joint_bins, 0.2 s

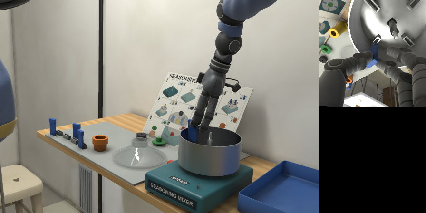R joints 112 61 -125 109 -59 16 -65, 699 -375 203, 0 28 -96, -92 -37 -11, 15, tips 0 -11 176, 15 38 178, -15 16 179. Torso joints 840. Base. Camera -327 -744 523, 87 43 -25, 46 -89 5

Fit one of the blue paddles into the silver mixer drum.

117 130 137 127 126 124 125 0 128 128 128 128 128 128 128 128 128 129 128 128 128
